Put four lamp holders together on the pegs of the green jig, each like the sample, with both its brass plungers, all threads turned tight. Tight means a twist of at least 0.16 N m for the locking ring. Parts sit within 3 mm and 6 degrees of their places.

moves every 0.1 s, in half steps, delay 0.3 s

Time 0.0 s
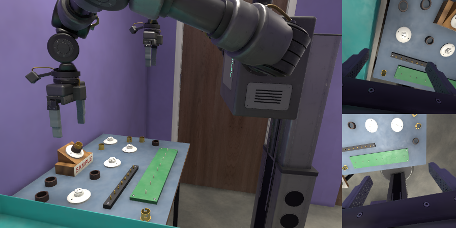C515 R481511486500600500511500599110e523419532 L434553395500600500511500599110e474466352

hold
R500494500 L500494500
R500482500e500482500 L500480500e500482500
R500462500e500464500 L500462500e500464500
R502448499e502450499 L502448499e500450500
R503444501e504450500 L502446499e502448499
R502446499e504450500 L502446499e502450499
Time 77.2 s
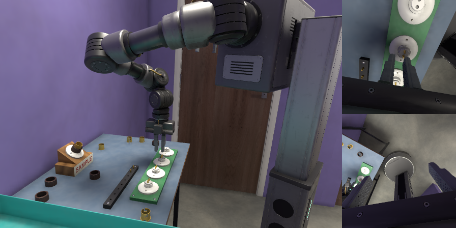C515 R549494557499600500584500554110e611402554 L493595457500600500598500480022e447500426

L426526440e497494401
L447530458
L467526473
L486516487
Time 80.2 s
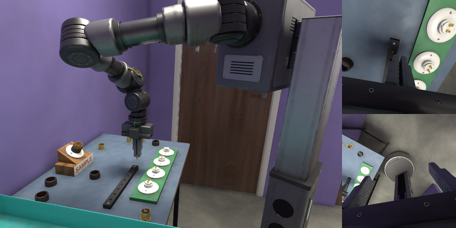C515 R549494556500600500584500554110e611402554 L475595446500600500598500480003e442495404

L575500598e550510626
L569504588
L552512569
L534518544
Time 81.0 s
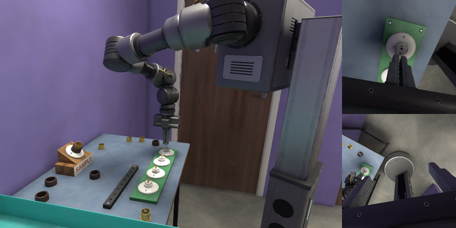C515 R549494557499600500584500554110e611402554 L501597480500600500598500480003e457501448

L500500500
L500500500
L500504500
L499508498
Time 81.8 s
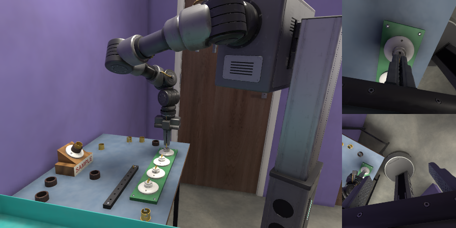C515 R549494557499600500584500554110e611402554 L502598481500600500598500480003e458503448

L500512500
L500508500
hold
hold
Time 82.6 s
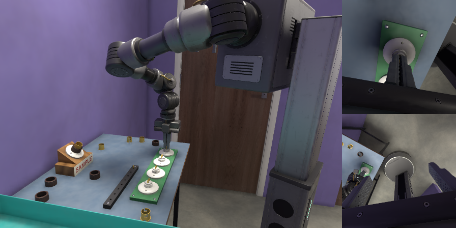C515 R549494557499600500584500554110e611402554 L502602481500600500598500480003e459505448

L500496500
L500484500
L498472496
L491468489
L480472474500500500507
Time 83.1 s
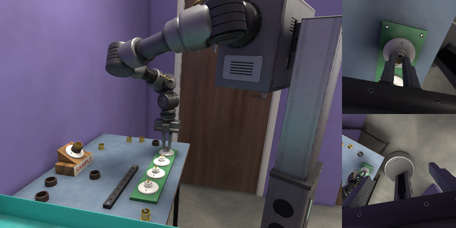C515 R549494557499600500584500554110e611402554 L502602481500600500598500480015e458505448

L460482454e466476452
L445492432e457478425
L430500419
L425500413
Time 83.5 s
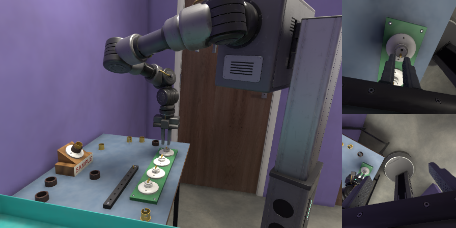C515 R549494557499600500584500554110e611402554 L500596479500600500598500480015e456501446

L424500409
L425502408
L432516418
L441528430e491500408
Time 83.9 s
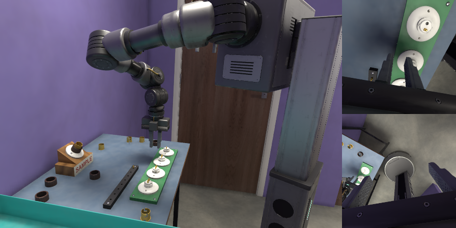C515 R549494557499600500584500554110e611402555 L488595464500600500598500480022e447498428

L456530449e496502436
L471524469
L487516486
hold
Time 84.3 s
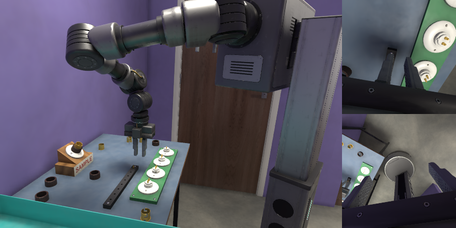C515 R549494557499600500584500554110e611402555 L474598448500600500598500480022e443497406

L500500500
hold
hold
L501504502
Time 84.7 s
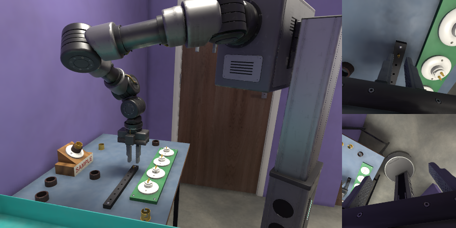C515 R549494557499600500584500554110e611402555 L470602444500600500598500480022e443497401

L501512502
L502522504
L501528502
L500526500
L499516498500500500478
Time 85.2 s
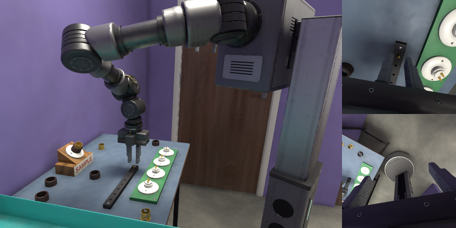C515 R549494557499600500584500554110e611402554 L470603444500600500598500480022e443498401

L500508500
hold
hold
hold
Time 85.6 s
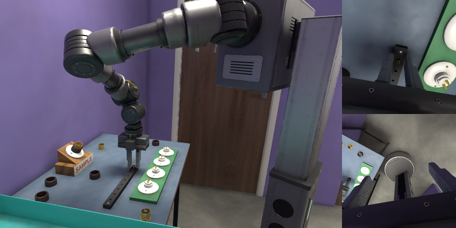C515 R549494557499600500584500554110e611402554 L470607444500600500598500480022e444501401

hold
hold
L500490500
L500476500
L504454505
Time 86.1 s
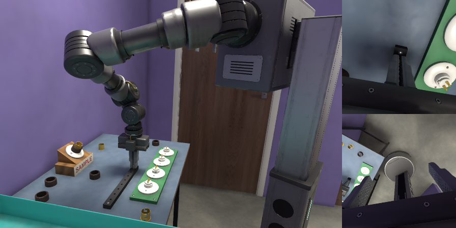C515 R549494557499600500584500554110e611402554 L470608444500600500598500480003e444502402

L510432513
L525426533e491456541
L543440553e497466573
L560466572e508488603
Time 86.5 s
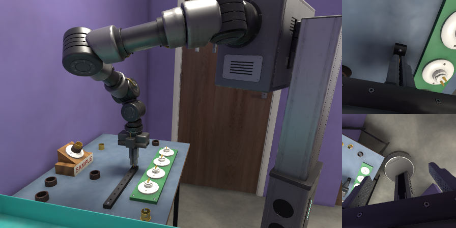C515 R549494557500600500584500554110e611402554 L470603444500600500598500480003e443499401

L570486587e522506621
L576496596e531514628
L578500595e542514628
L576500589
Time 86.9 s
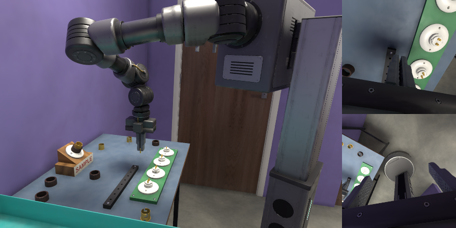C515 R549494557500600500584500554110e611402554 L478592453500600500598500480003e443493413

L572500586
L560508574
L545522554
L527530532
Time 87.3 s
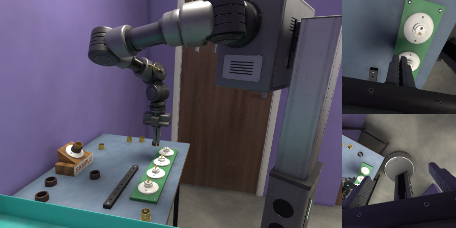C515 R549494557500600500584500554110e611402554 L492591471500600500598500480003e450495437

L510532513
L501522502
hold
hold
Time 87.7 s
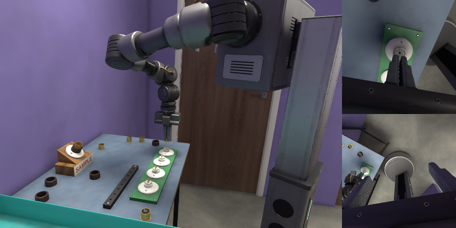C515 R549494557499600500584500554110e611402555 L502595483500600499598500480003e458500450

hold
hold
L500502500
L499506498
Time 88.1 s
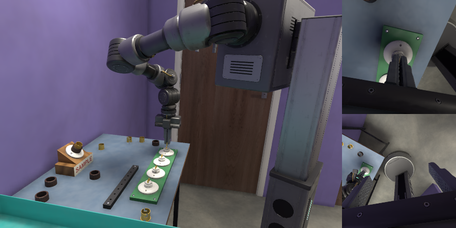C515 R549494557500600500584500554110e611402555 L502598483500600500598500480003e459502450

L499508498
L500510500
L500512500
L500514500
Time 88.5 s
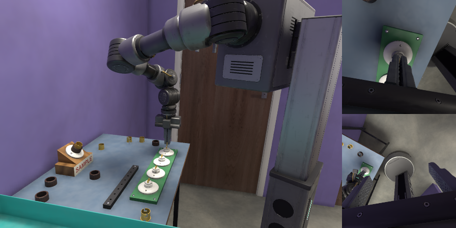C515 R549494557499600500584500554110e611402555 L502598483500600500598500480003e459502450

L500512500
L502510499
L502506499
hold
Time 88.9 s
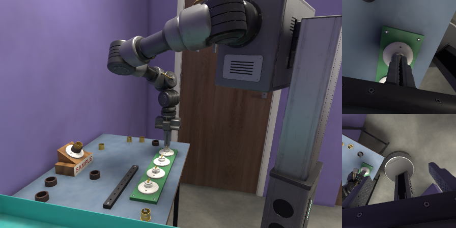C515 R549494557499600500584500554110e611402555 L502600483500600500598500480003e459504450

hold
L500500500500500500512
hold
hold
hold
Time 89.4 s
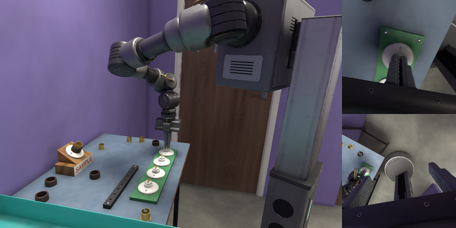C515 R549494557499600500584500554110e611402555 L502602483500600500598500480003e460505450

hold
L499490498
L500476500e496478506
L492468506500506500500
L480468515500512500531
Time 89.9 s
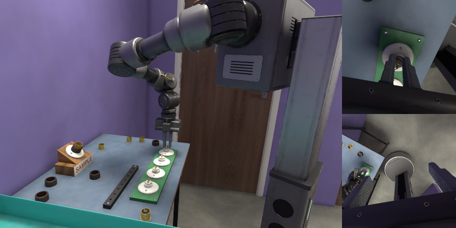C515 R549494557499600500584500554110e611402555 L502602483500600500598500480015e460505450

L456478530500526500500
L435488546500540500500
L414496559500550500500
L406500565500556500500e503470516
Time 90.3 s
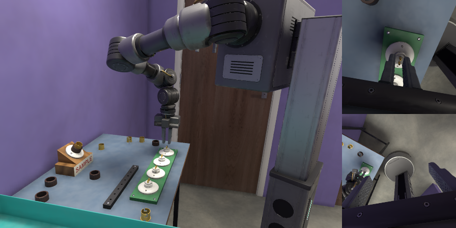C515 R549494557499600500584500554110e611402555 L501597484500600500597500477015e459500450

L401500569500560500500e508468525
L402498571501562502500e515472530
L404498570501562502500e524482540
L402500571501562502500e534490548
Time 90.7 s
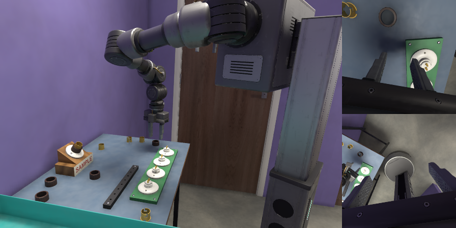C515 R549494557499600500584500554110e611402555 L486595495500600500586500448046e458495451

L407508566502558499500e543502553
L415518561502552499500e554528555
L433526546501540502500e560548548
L458530529501528502500e555556537
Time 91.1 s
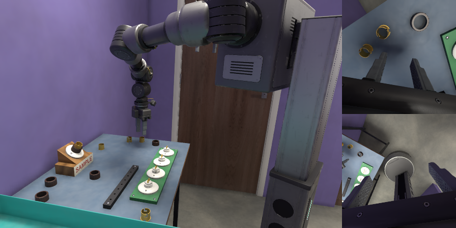C515 R549494557499600500584500554110e611402554 L466595509500600499557500418046e462491459

L480522513501516502500e536540524
L493512505
hold
L499502498
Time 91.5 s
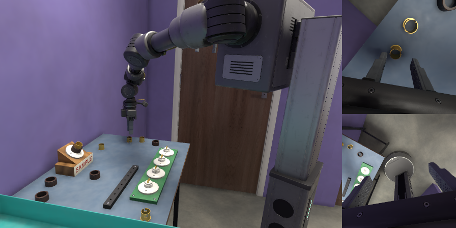C515 R549494557499600500584500554110e611402554 L453599518500600500531500405046e473498468

hold
L500504500
L500510500
L502520499
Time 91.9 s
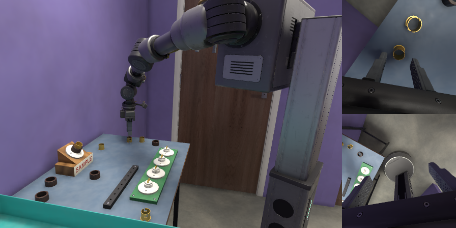C515 R549494557499600500584500554110e611402554 L452601519500600500528500404046e476500470

L502530499
L501534502
L500532500
L500524500
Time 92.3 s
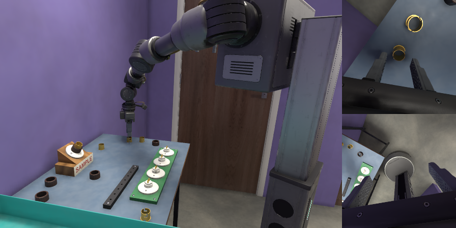C515 R549494557499600500584500554110e611402554 L452603519500600500528500404046e477502470

L500514500
L500506500500500500460
L500502500500500500460
L500502500500500500460
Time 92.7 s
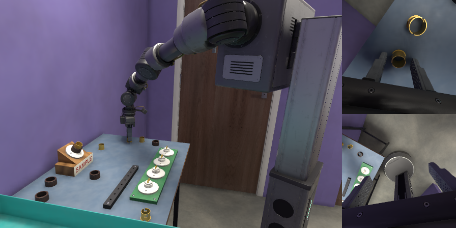C515 R549494557499600500584500554110e611402554 L452609519500600500528500404046e483509472

L500500500500500500466
hold
hold
L500496500
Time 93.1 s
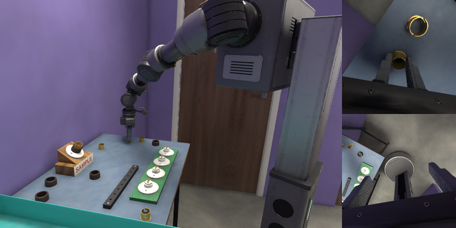C515 R549494557499600500584500554110e611402554 L452610519500600500528500404026e485510473

L499484498
L501466493500498500500
L506446478500494500500
L512430467500490500500
L518432442499484498500
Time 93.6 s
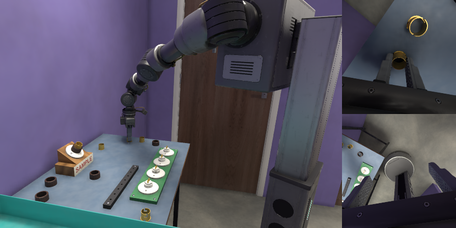C515 R549494557499600500584500554110e611402554 L452609519500600500528500404025e483509472

L528446418499478498500
L534468398499470498500
L538486387499468498500
L540498380499466498500
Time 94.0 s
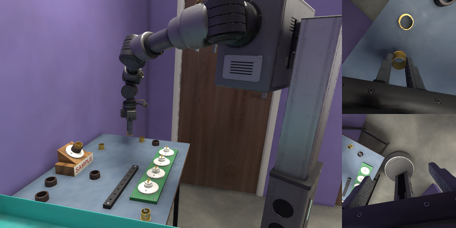C515 R549494557499600500584500554110e611402554 L454597513499600500534500406025e466496461

L542502380499466498500
L542504380499466498500
L542504380499466498500
L541502378499466498500e477506407
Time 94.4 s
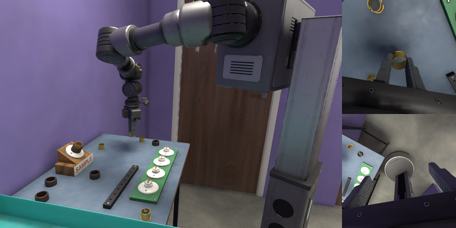C515 R549494557499600500584500554110e611402554 L461593492499600500553501415025e451494440

L540502380499466498500
L541502382497466499500
L540502380497466499500
L541500382499466498500
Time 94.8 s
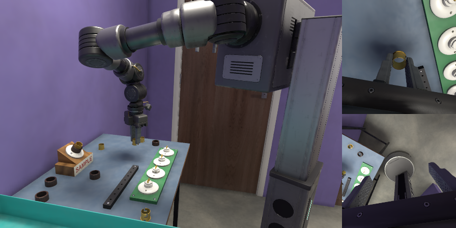C515 R549494557499600500584500554110e611402554 L468593469499600501571501430025e445496420

L541500382499466498500
L541500382499466498500
L541502382500466500500e511502404
L538502387500468500500
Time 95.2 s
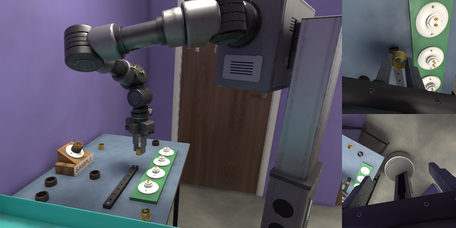C515 R549494557499600500584500554110e611402554 L476593446500600500585501448025e443498402

L535504400500470500500
L527510421499476498500
L517518445498484501500
L508516473
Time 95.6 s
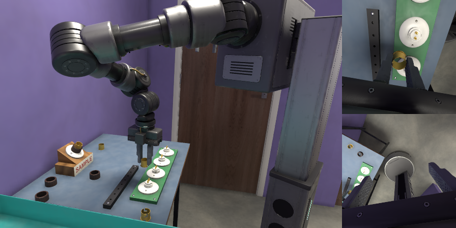C515 R549494557499600500584500554110e611402554 L484593423500600501595501468025e445499383

L504508489500498500500
hold
L500500500
hold
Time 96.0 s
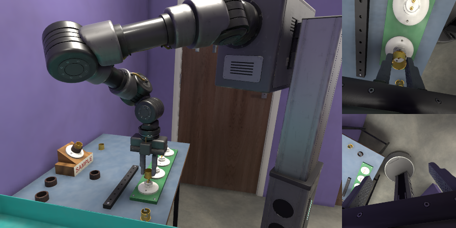C515 R549494556499600500584500554110e611402554 L488596411499600500598501480025e448500371

hold
hold
L501504502
L501508502
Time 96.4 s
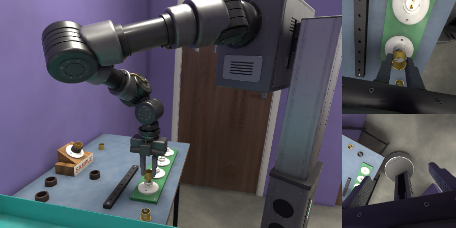C515 R549494557499600500584500554110e611402554 L488596411500600500598500480025e449500370

L501512502
L500512500
L499512498
L499512498
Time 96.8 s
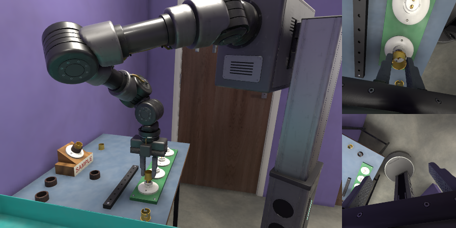C515 R549494557499600500584500554110e611402554 L488597411500600500598500480025e449501370

L500512500
L501512502
L500510500
L500506500
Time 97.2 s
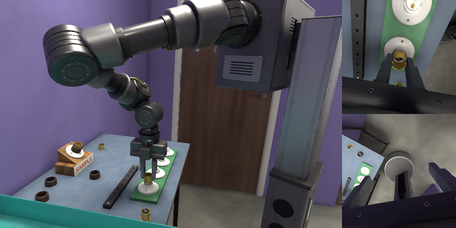C515 R549494557499600500584500554110e611402554 L488599411500600500598500480025e449502370

hold
L500500500
hold
hold
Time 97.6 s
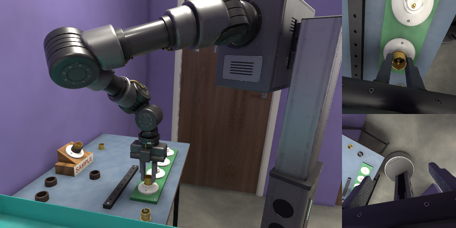C515 R549494557499600500584500554110e611402554 L488601411500600500598500480025e450503370

hold
hold
hold
L500500500500500500513
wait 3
L502494499
L502480499
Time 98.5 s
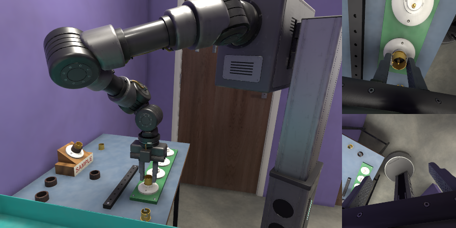C515 R549494557499600500584500554110e611402554 L487601411500600500598500480037e450503370

L501466497500504500500
L500460491500514500500
L501464478500532500508
L503480457500556500500
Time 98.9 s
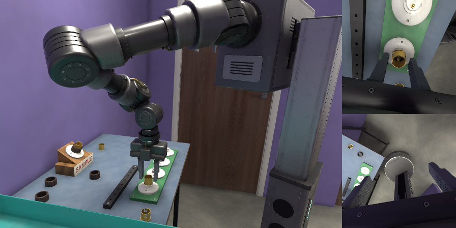C515 R549494557499600500584500554110e611402554 L488599411500600500598500480038e449502370

L503492442500578500500
L503500431500592500500
L503500427500598500500
L504502424500600500500
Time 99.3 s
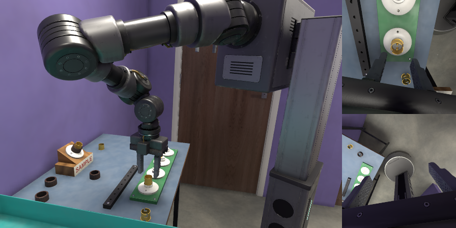C515 R549494557500600500584500554110e611402554 L488593406500600500589500455046e450498364

L506508428500600500500
L504524433500596500500
L502536440500582500500
L500538454500562500500
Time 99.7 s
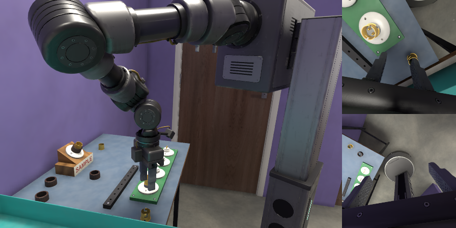C515 R549494557499600500584500554110e611402554 L489593391500600500543500410046e459492346

L501528473500538500500
L502514488500518500500
L501504497
hold
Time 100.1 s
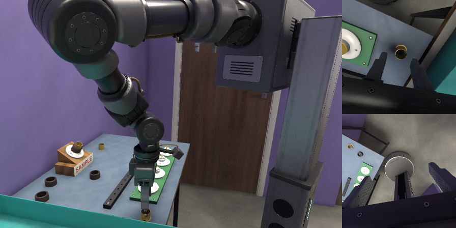C515 R549494557499600500584500554110e611402554 L489600381500600500494500400046e465488337

hold
L500508500
L498518501
L498528501
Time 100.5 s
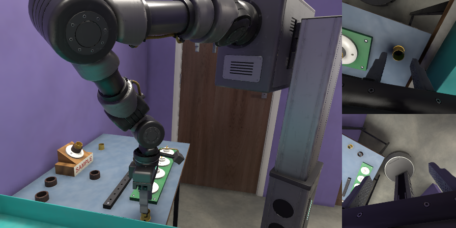C515 R549494557499600500584500554110e611402554 L489601380500600500489500401046e466489337

L499534503
L500532500
L500524500e492514512
L500514500e491506510
